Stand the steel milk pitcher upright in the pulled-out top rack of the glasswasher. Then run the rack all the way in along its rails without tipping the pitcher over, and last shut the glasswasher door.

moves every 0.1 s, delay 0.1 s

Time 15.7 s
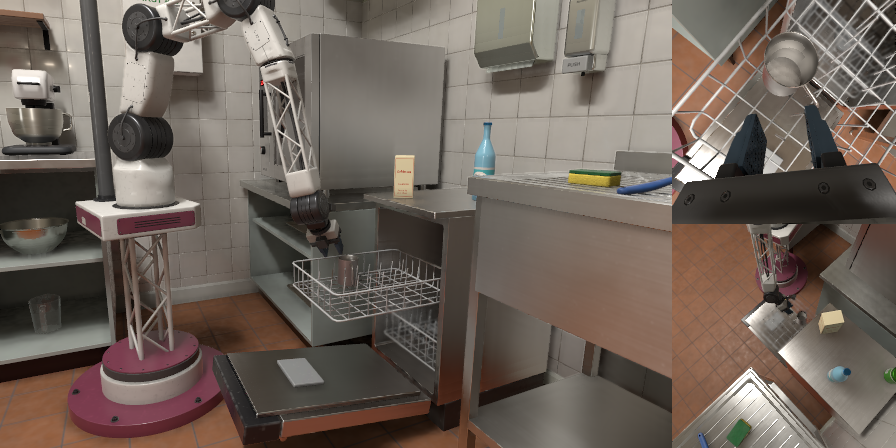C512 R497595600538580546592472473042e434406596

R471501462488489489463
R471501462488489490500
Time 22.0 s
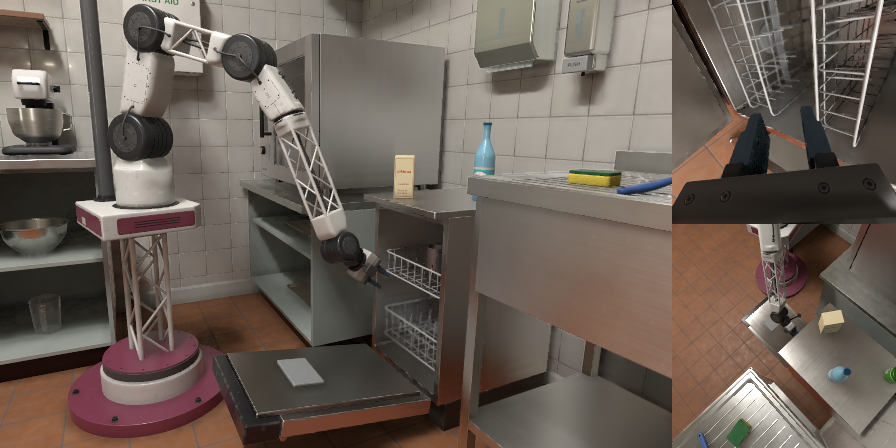C512 R536618596571562534556421527042e435447602

R454518476503500494540e494509473
R455517476503500494531e498509470
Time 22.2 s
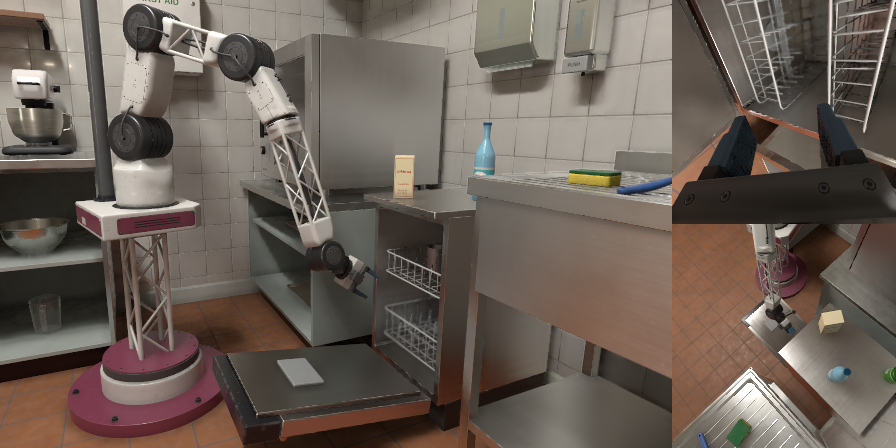C512 R526622591574558535552418525071e433448597

R454517476503500493500e496511469
R454517476503500493500
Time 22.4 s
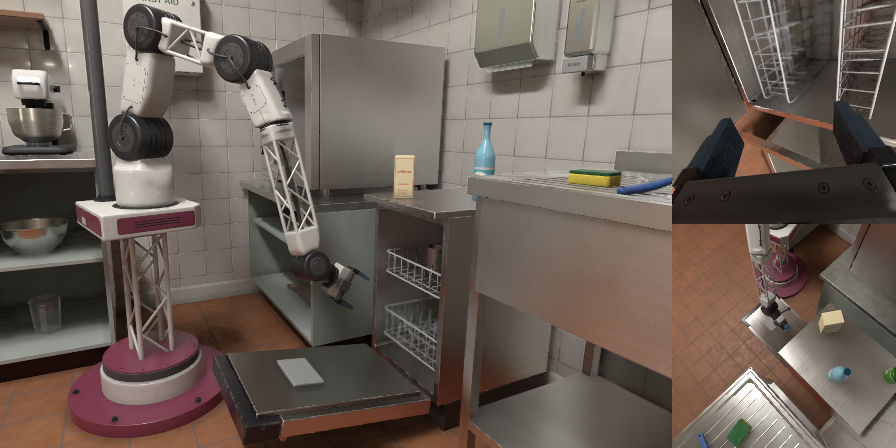C512 R517625586576554536548416523094e432450591

R454518477503500494500e491516467
R454518477503500494500e495516463
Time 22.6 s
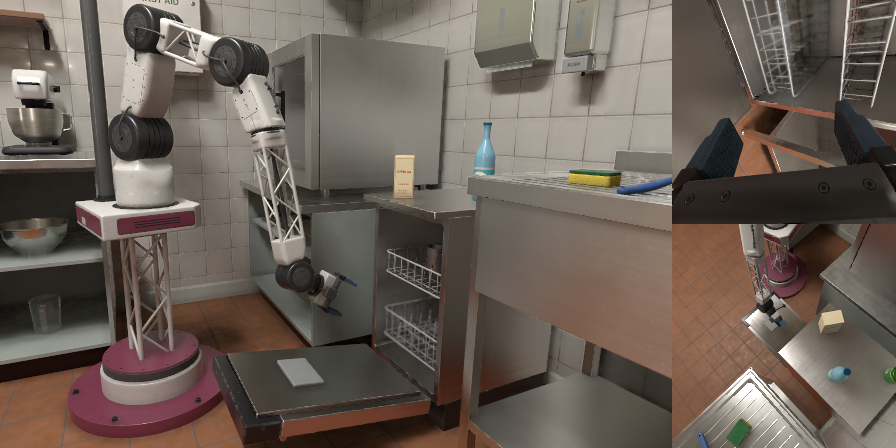C512 R507629581579549538544413521094e430453584

R455517476503500494500e491519462
R454518476503500494500
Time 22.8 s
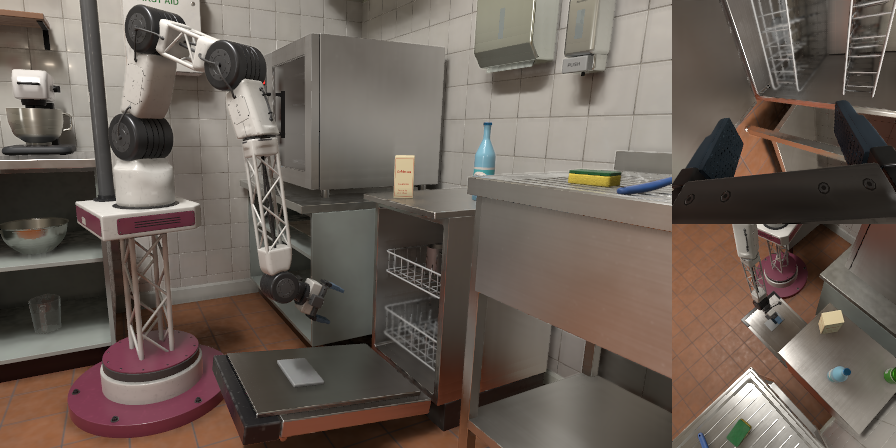C512 R497633576581544539540410520094e429456577

R455517475503500494500
R454517476503500494500
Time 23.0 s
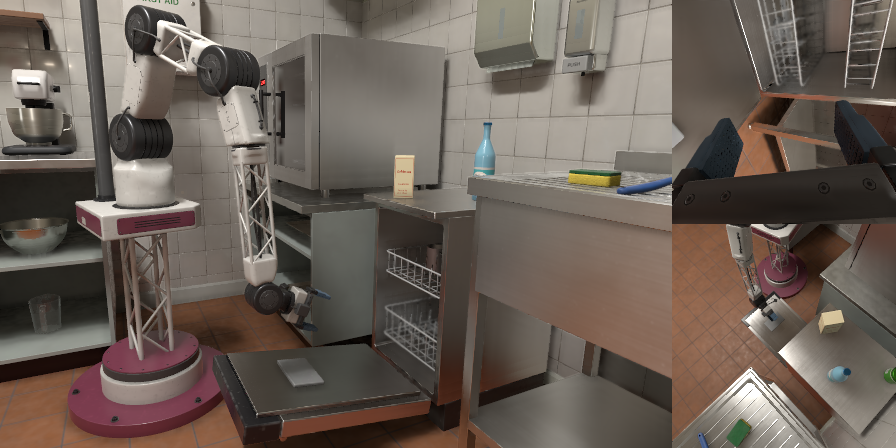C512 R490635572582541539537409518094e426461569

R454517476503500493500
R454517476503500493500
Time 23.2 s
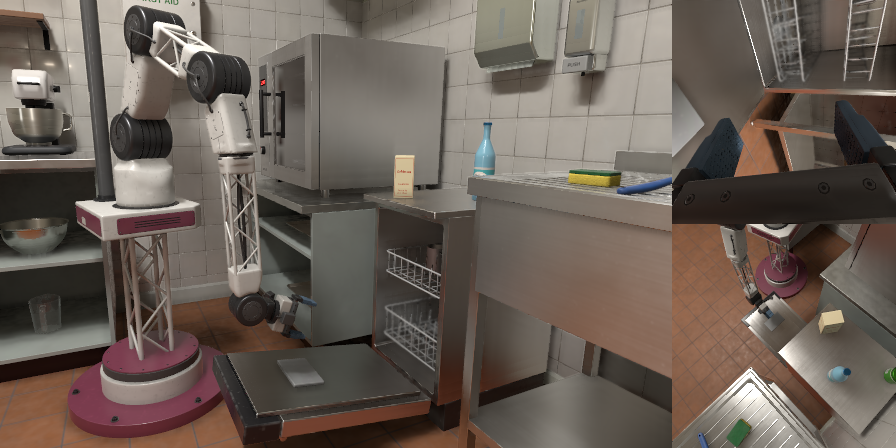C512 R477640566584535540532406516094e421466562

R454517476503500494500
R454517476503500494500
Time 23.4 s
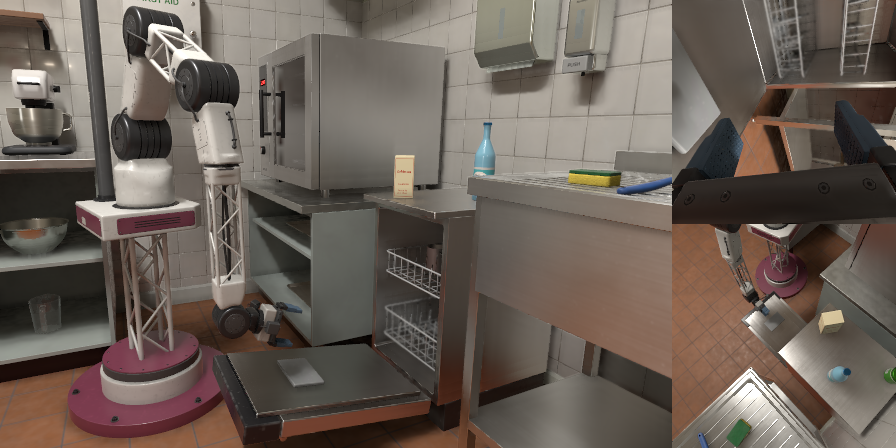C512 R468643561586530541527405514094e415471554

R454517476503500494500
R454517476503500494500
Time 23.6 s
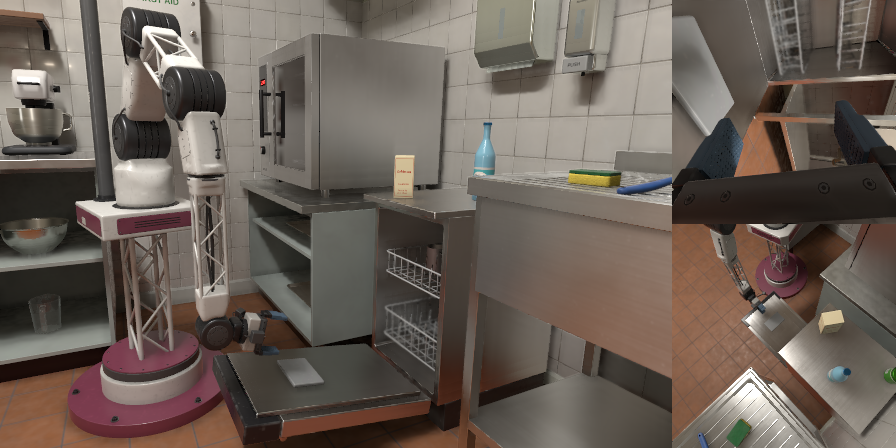C512 R458647556587525542522403511094e408477547

R454517476503500494500
R454518476503500494500
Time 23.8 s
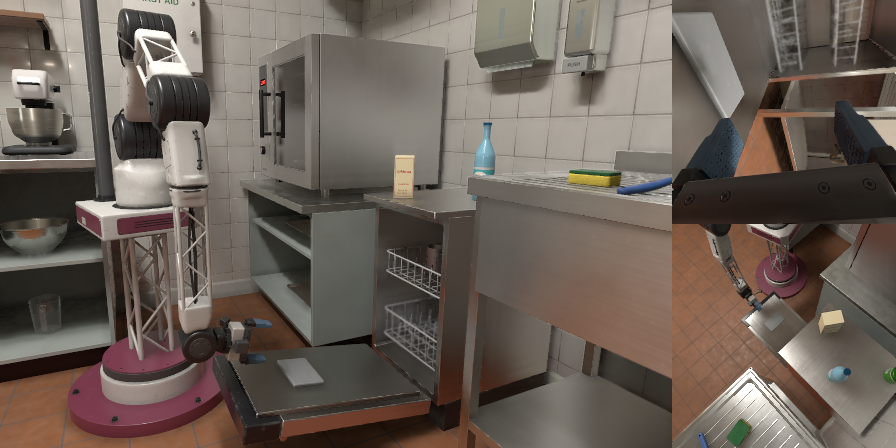C512 R448650551588520542518402509094e401483539

R456520476503500494500
R457523478503500494500
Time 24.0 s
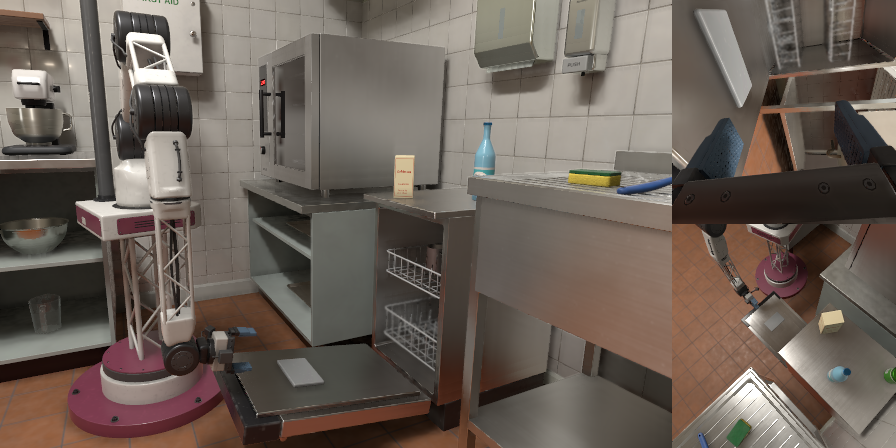C512 R441653547589516543514401508094e392489533

R462529480503500494500
R468536483503500495500
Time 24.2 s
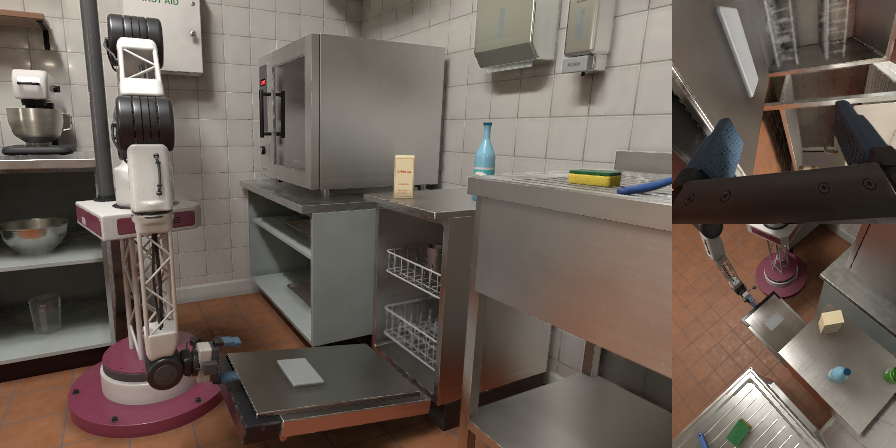C512 R429659541590510543509400505094e384496527

R476540487503500496500
R483541491502501496500
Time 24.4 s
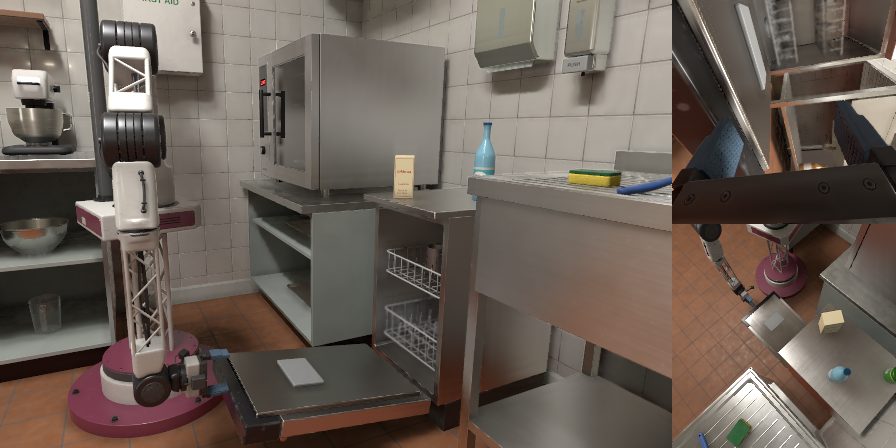C512 R423667538590506544505400503094e377506523

R490541494501501497500
R494539497501500498500
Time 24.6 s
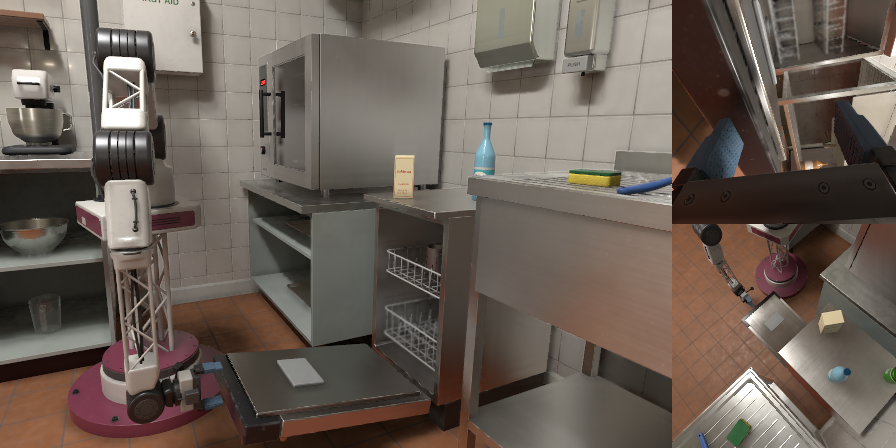C512 R420676536590502543502400501094e374516520

R497532498501500499500
R499521500
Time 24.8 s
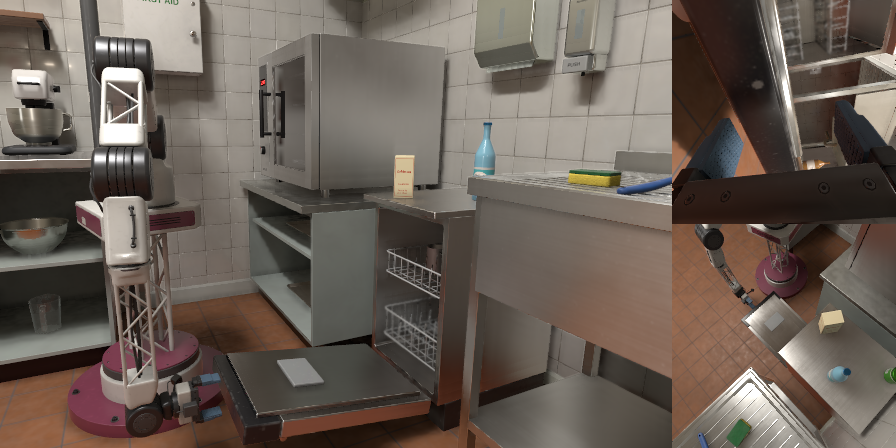C512 R419684535590500544500400500094e372525519

R501511500
R501505499
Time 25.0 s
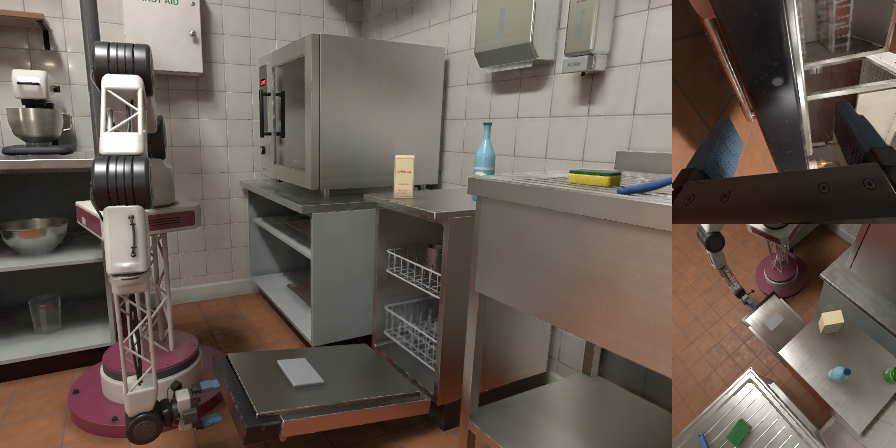C512 R419688536590500543500400500094e372531519

hold
hold
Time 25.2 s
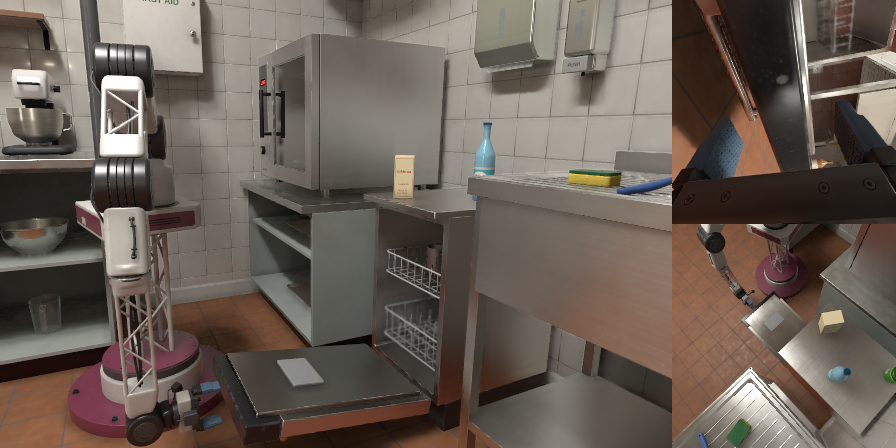C512 R419688535590500543500400500094e372532519

R500499500500500499500
hold
R500500500500500500500
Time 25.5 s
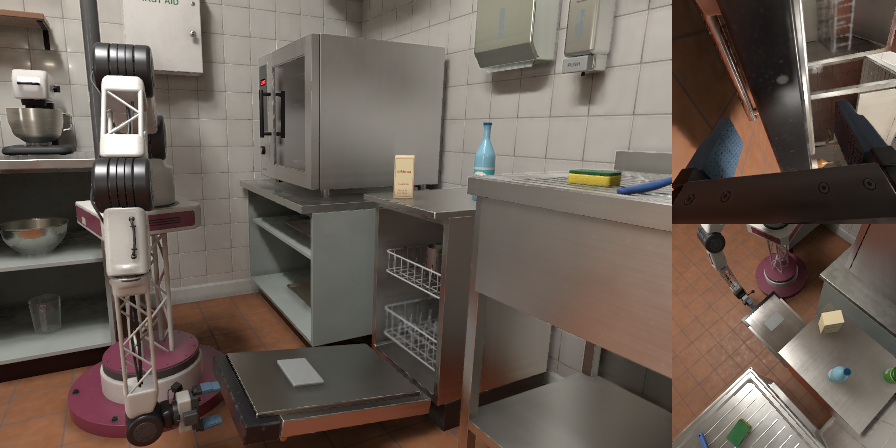C512 R419688535590500543500400500094e372532519

R501500501
R504501503
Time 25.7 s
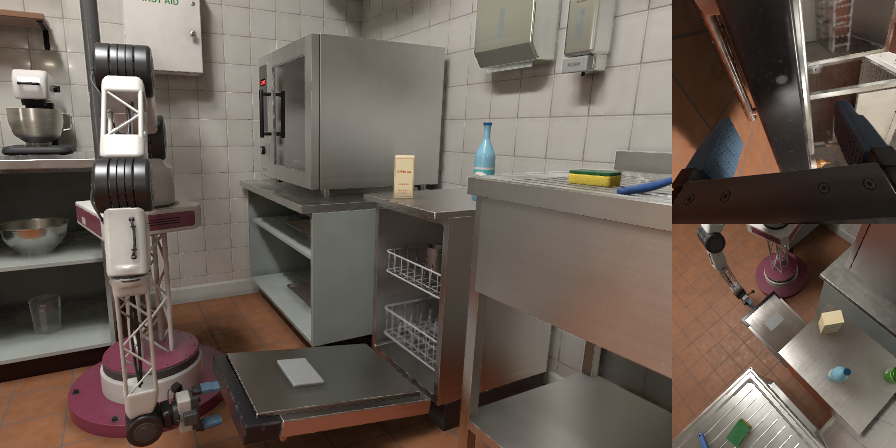C512 R419688535590500543500400500094e372532519

R510501505
R518502508
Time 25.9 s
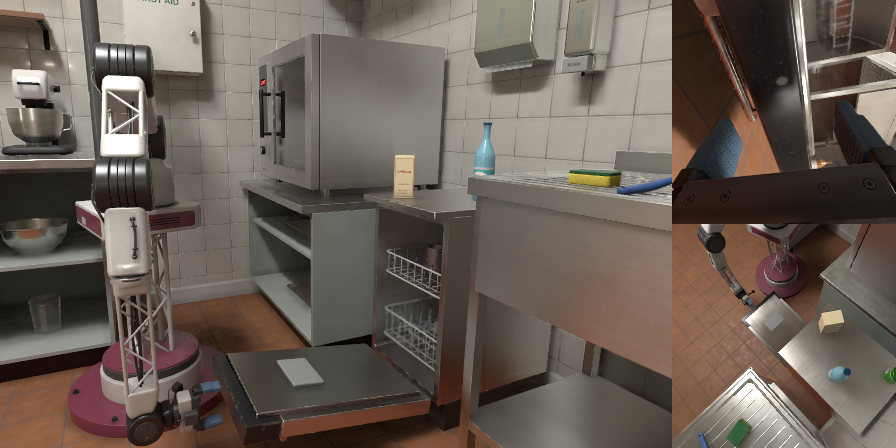C512 R419688536590500543500400500094e373532519

R523501511
R521497511e519497512
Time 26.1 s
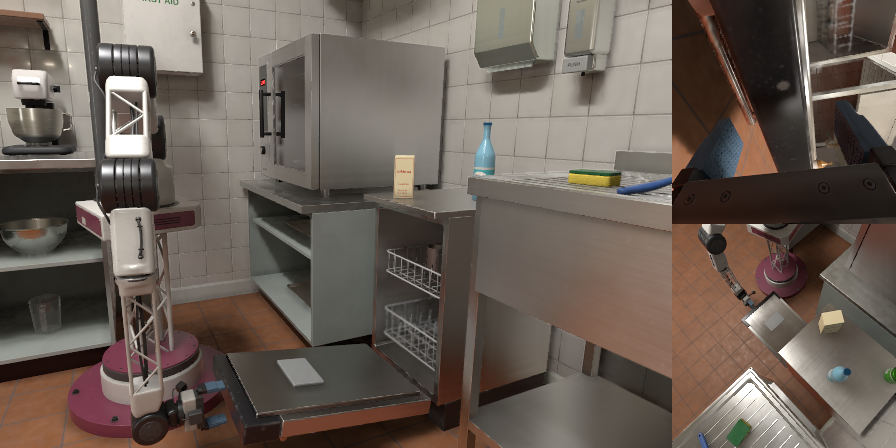C512 R423689537590500543500400500094e376532521

R516492508
R509487504
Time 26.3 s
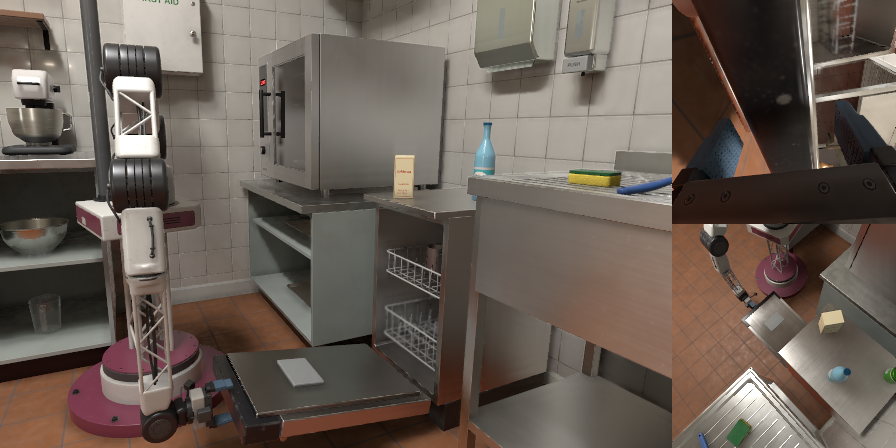C512 R428688540590500543500400500094e381532523

R504482502
R503477501499500501500
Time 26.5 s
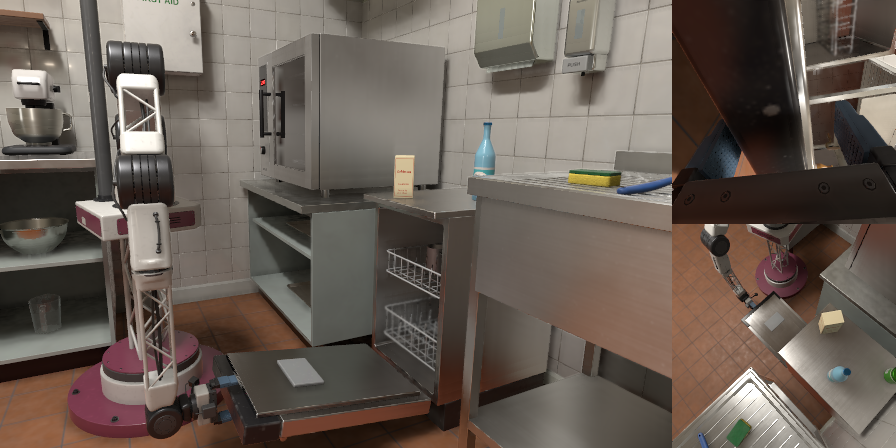C512 R430686541590500543500400500094e383529524

R504471501499500501500
R506464502499500501500
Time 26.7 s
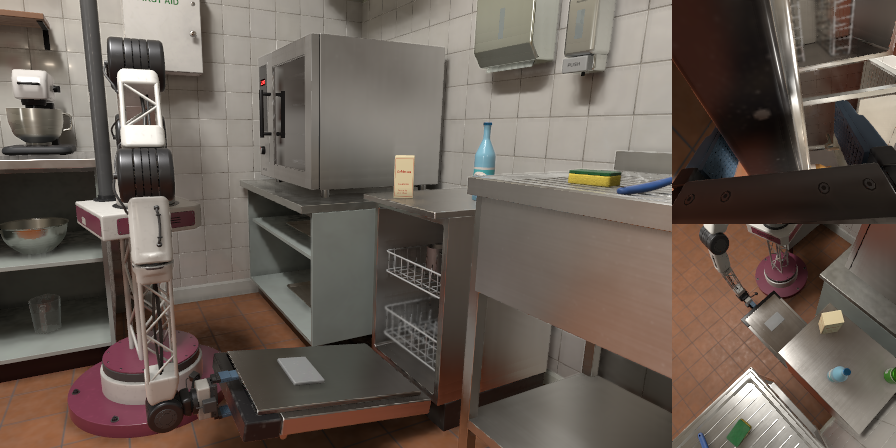C512 R430682541590501543501400501094e383525524

R507458503499500501500
R510451504499500502500e515448494
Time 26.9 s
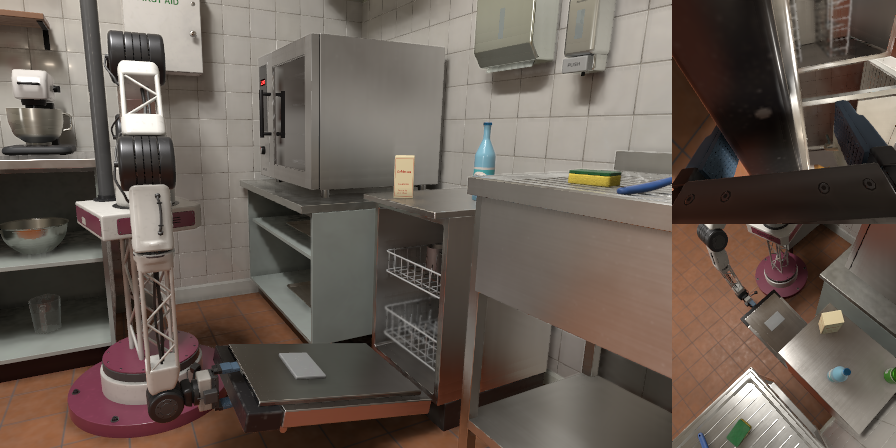C512 R431675542590503543502400501094e384517525

R513447505499500502500e522443485
R515446506499500501500e521443493
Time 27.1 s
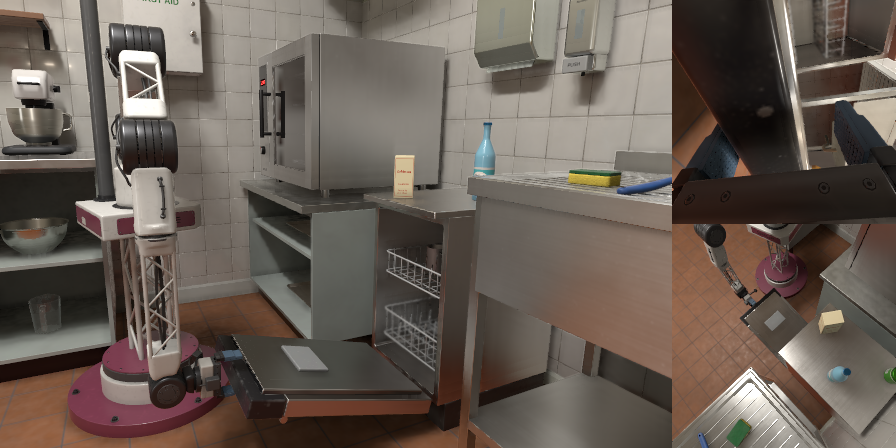C512 R433668542590504543504400502094e387506524

R516448507499500501500e516446507
R518448508499500501500
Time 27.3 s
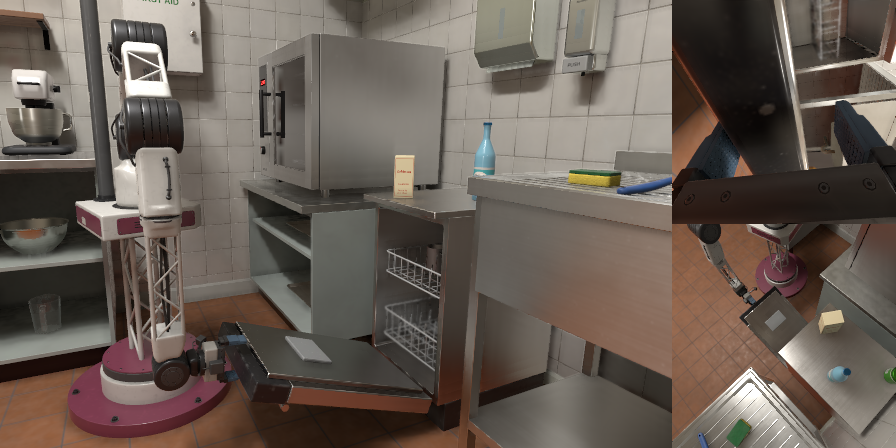C512 R436654544590507543506400503094e391494522

R520448509499500501500
R522449510499500502500
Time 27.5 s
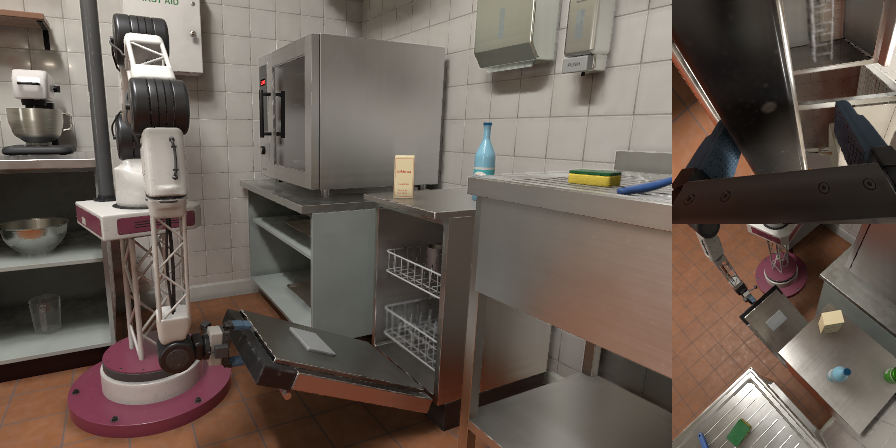C512 R440644546590509543508400504094e394483526

R524449511499500502500
R526450512499500501500
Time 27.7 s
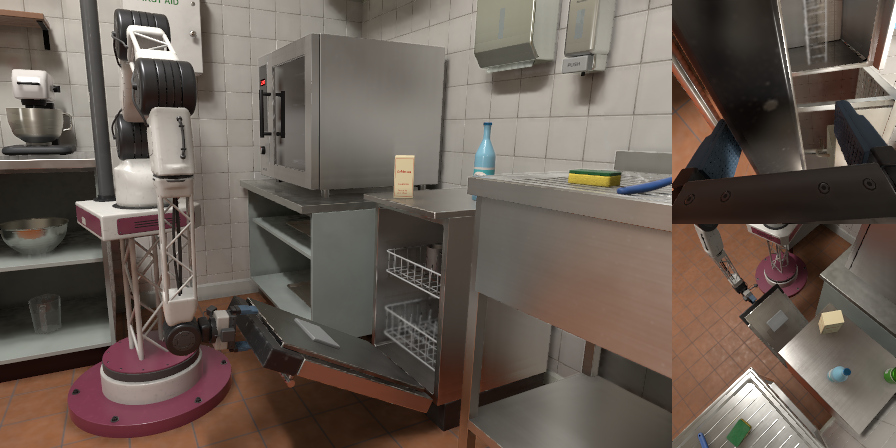C512 R443636547590511543510401505094e397472530

R527451512499499501500
R529453513499499501500
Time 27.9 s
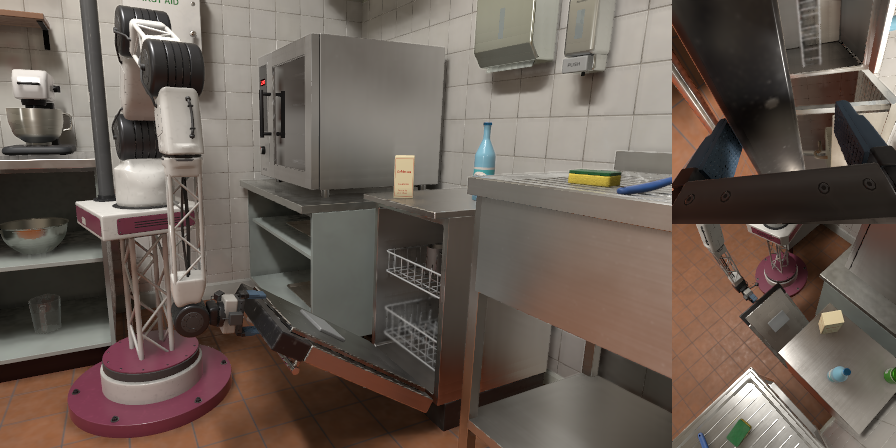C512 R449624551590514542512401506094e400461536

R531454514499500501500
R532456515499500501500
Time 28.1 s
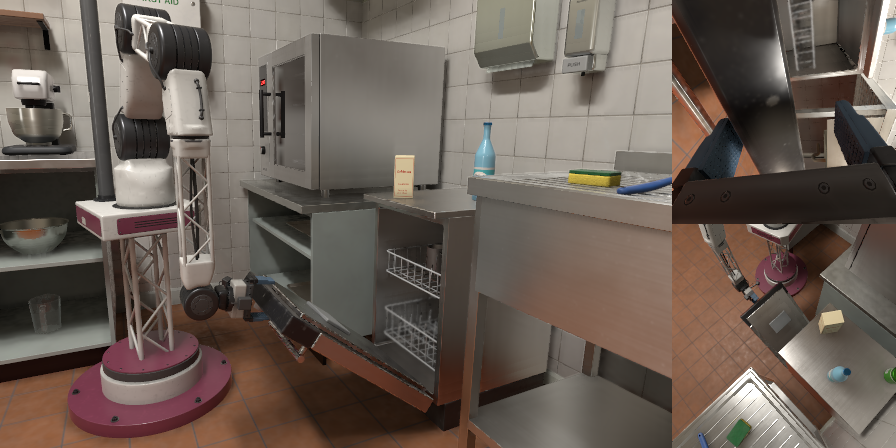C512 R455614553589516543514401507094e403450542

R534457516499500501500
R536458516499500501500
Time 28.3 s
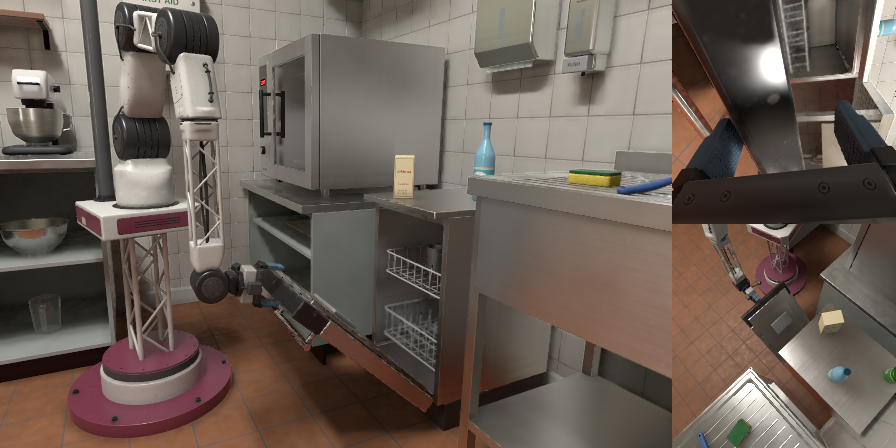C512 R462605556589518542516402508094e406441549

R537459517499500501500
R538462518499500501500
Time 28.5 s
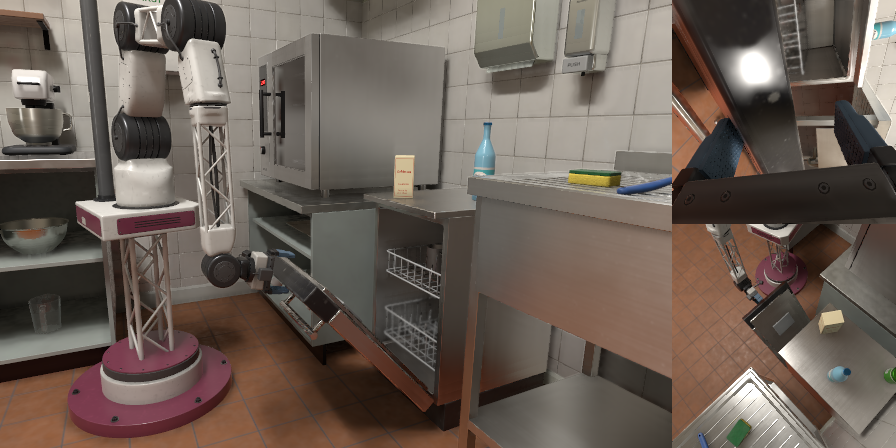C512 R469597560588520542518402509094e408432556

R539463518499500501500
R541465519499500501500
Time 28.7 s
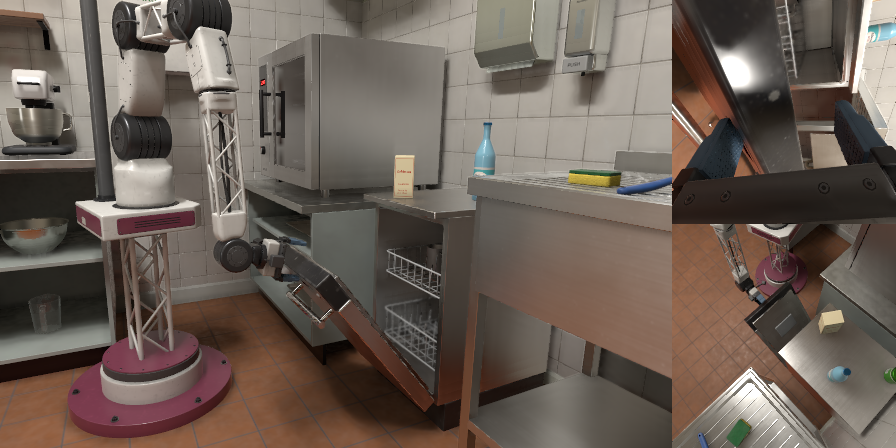C512 R477589564588522542520402510094e410425563

R542466520500500501500
R544468520500500502500
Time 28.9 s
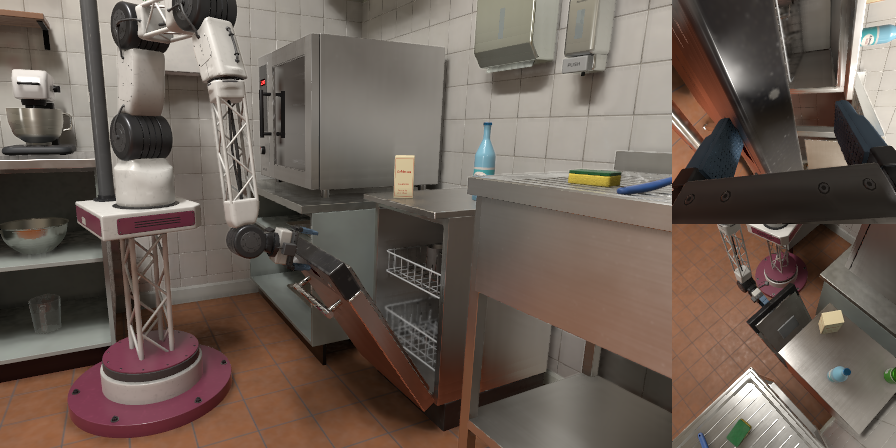C512 R485582568588524541522403511094e412418570

R545471521499500502500
R546473521499500501500
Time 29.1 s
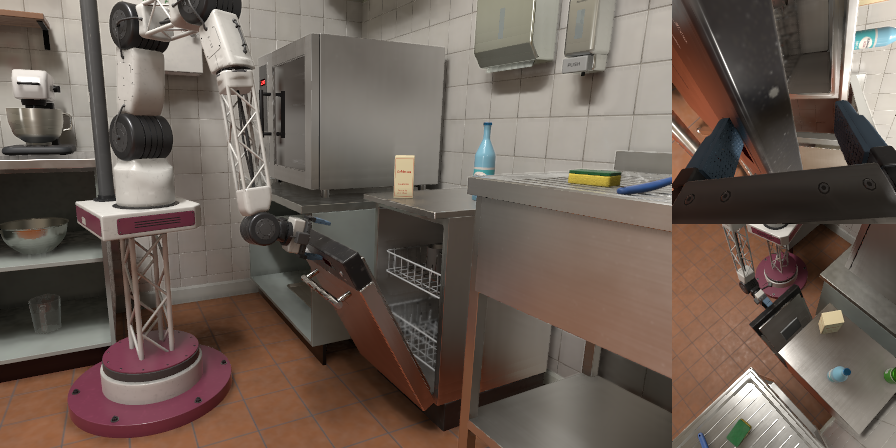C512 R494576572587526541524404511094e414413577

R546475521500500501500
R547477522500500501500
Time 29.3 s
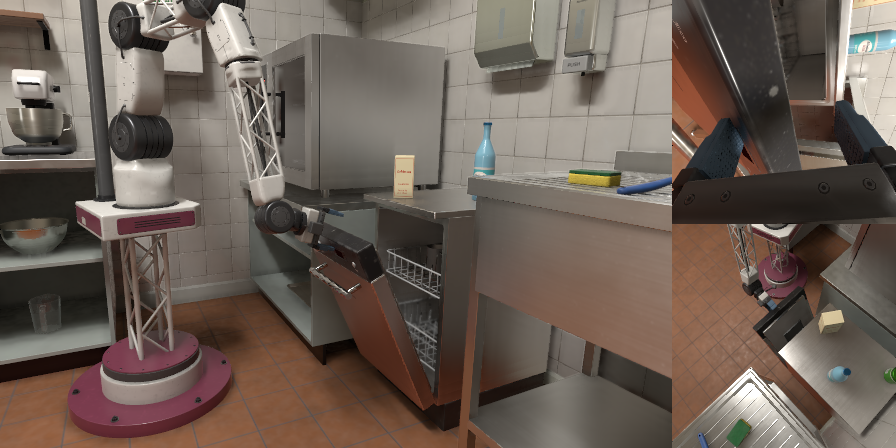C512 R503571576587528541525404513094e415409583

R548479522500500501500
R549481523500500502500
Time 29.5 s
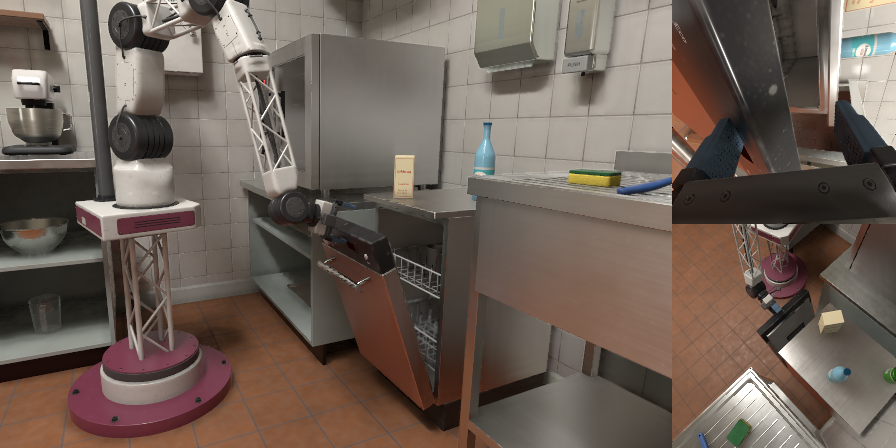C512 R512566581586530541527405513094e418406588

R550483523499500502500
R549485523499500501500
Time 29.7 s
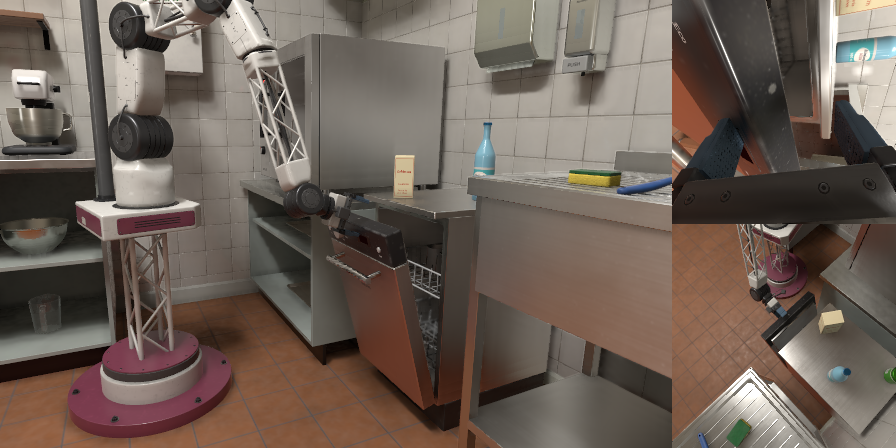C512 R522562585585532541529405514094e420404593

R548488522500500501500
R541492519500500501500
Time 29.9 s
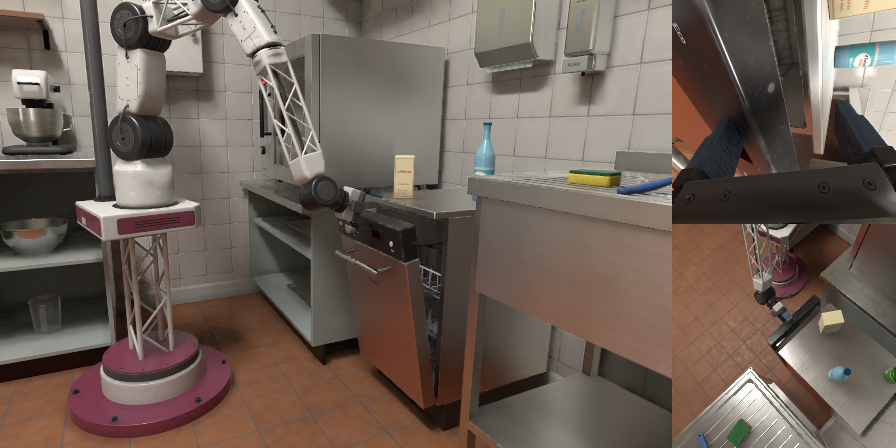C512 R532559590585534540531406515094e423403597

R533494515500500501500
R525497511
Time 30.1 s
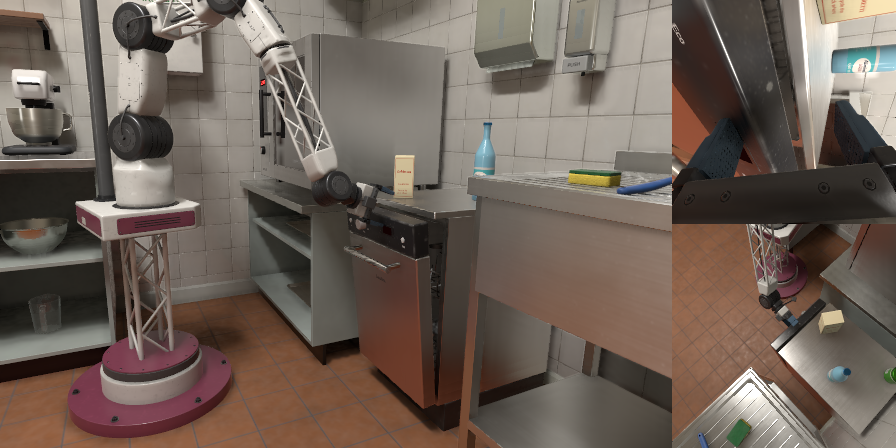C512 R541557594584535540532407515094e426403600

R522497509500500500500
R516498507500500500500
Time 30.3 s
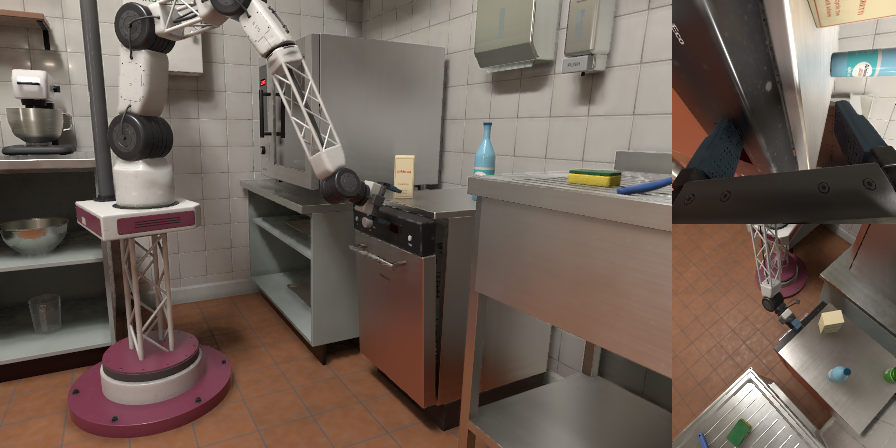C512 R546557597584536540533407516094e428404602

R512499505500500500500
R509500503
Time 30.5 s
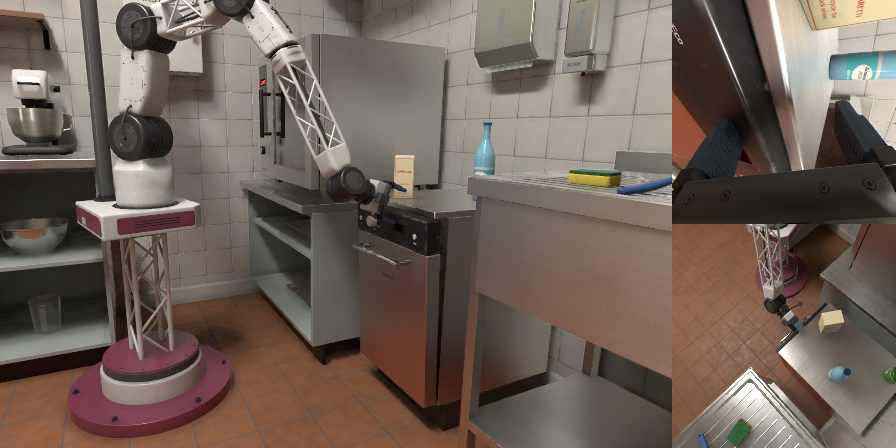C512 R549556599584537540533407516094e430404603

R507501502
R505501502
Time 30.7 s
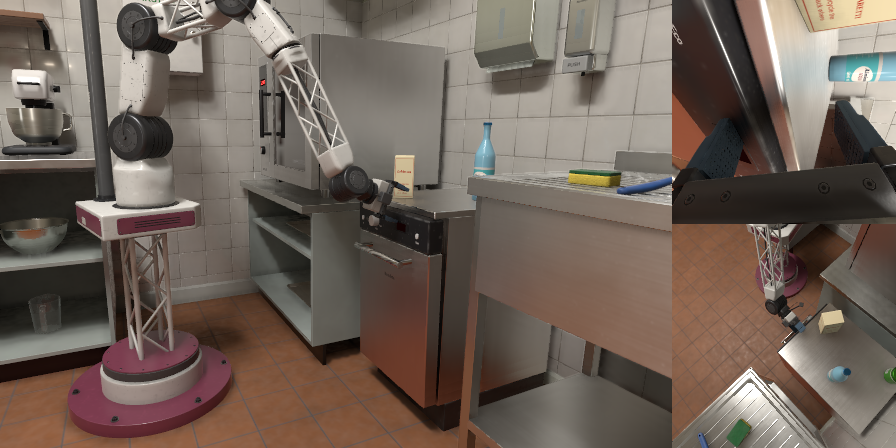C512 R551556600584537540534407516094e431404604

R505501501500500500500
R504501501
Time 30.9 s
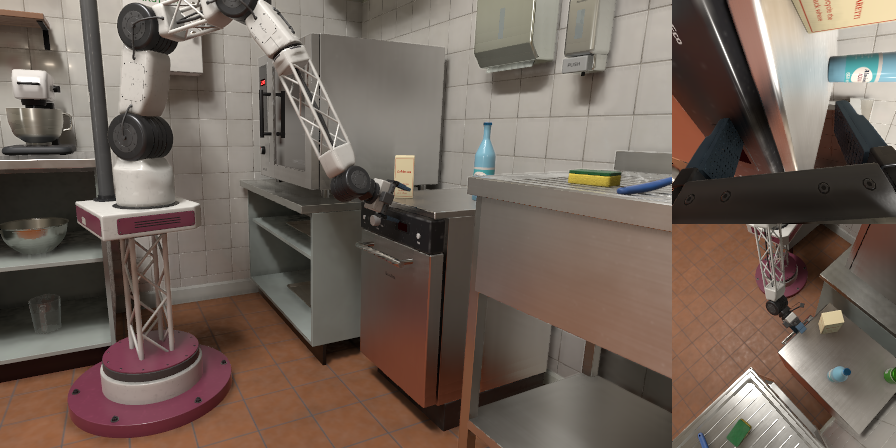C512 R552556600584537540533407516094e431405604

R504501501
R504501501
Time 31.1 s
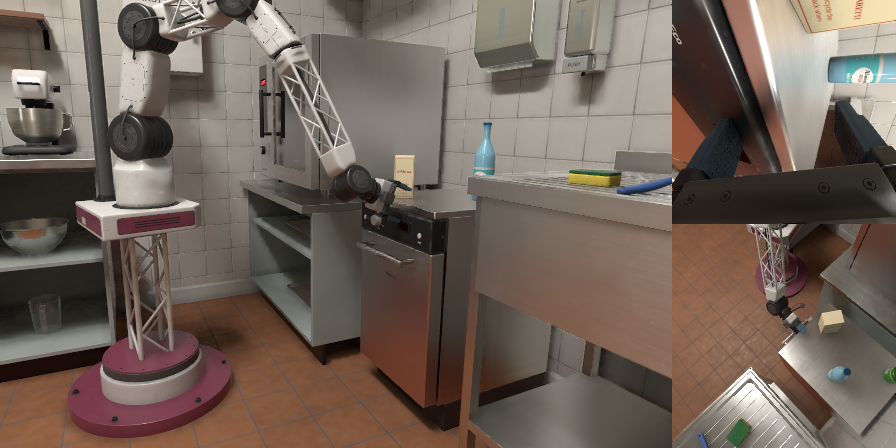C512 R553556600584538540534407516094e431405604

R504501501
R504501501
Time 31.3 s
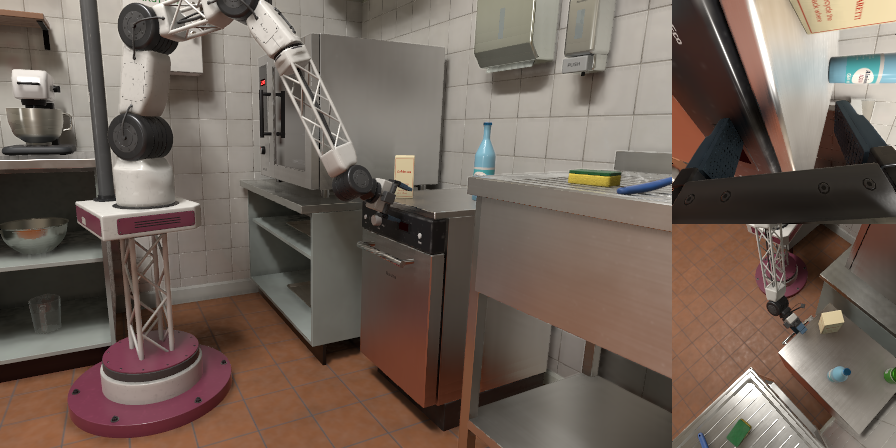C512 R553556600583538540534408516094e431404604

hold
R504501501
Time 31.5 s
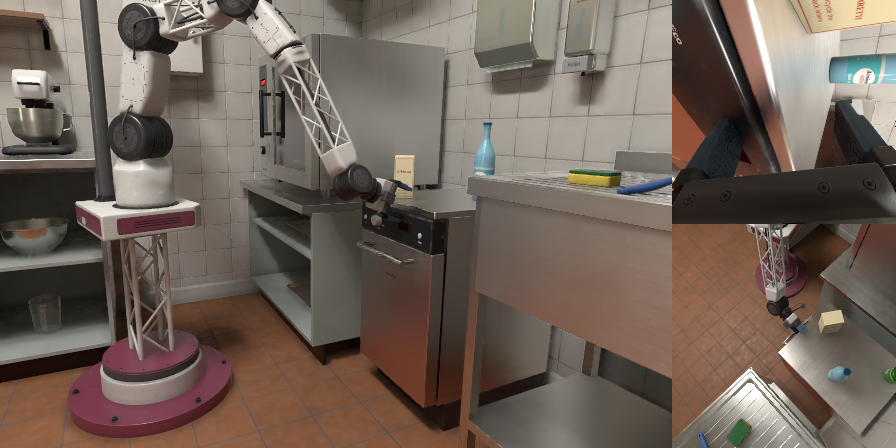C512 R554556601583539540535408517094e431404604

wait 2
R499500499
R493498496
